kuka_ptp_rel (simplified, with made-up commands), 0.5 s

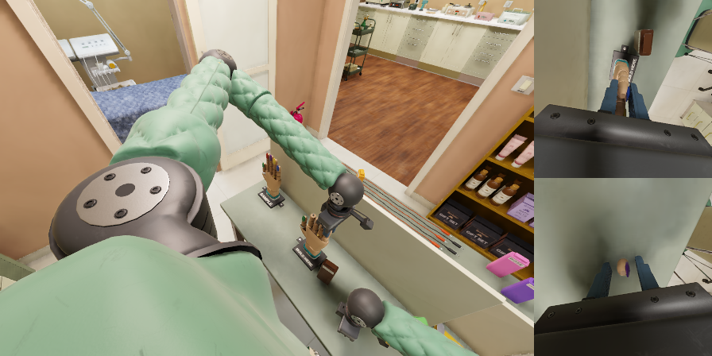R joints 55 27 -109 120 -136 79 -7, 396 25 836, 0 0 -100, -94 -34 0, 40. L joints 89 58 -119 137 66 -70 -8, 487 230 1048, 0 0 -100, -100 1 0, 18. Torso joints 917. Base. Head 53 46. Camera 112 68 1676, 41 55 -72, 80 -60 -1

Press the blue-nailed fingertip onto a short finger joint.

R: PTP_REL {A1 -0.01, A2 -0.02, A3 0.01, A4 -0.06, A5 0.02, A6 -0.02, A7 -0.03}
L: PTP_REL {A1 -0.39, A2 -0.20, A3 -0.07, A4 -0.42, A5 -0.32, A6 0.26, A7 -0.06}
L: GRIP(0.2)
